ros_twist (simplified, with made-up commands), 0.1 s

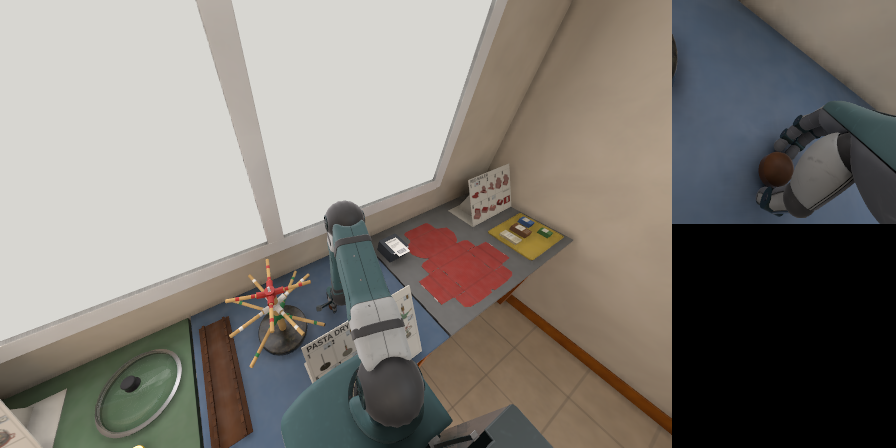R 462 -94 21, -14 4 -99, 95 -26 -14, 45, tips 15 17 124, 24 77 125, 6 77 125. Base. Camera 14 133 966, 65 -35 -67, -48 -88 0

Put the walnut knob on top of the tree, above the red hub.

twist: {linear: {x: 0.000, y: 0.000, z: 0.000}, angular: {x: 0.00, y: 0.00, z: 0.00}}
gripper: {position: 0.038}
thumb: {thumb_x: -0.001, thumb_y: 0.050, thumb_z: 0.000}
index: {index_x: 0.000, index_y: -0.055, index_z: 0.000}
middle: {middle_x: 0.000, middle_y: -0.040, middle_z: 0.000}
cmd_vel: {linear: {x: 0.000, y: 0.000}, angular: {z: 0.00}}
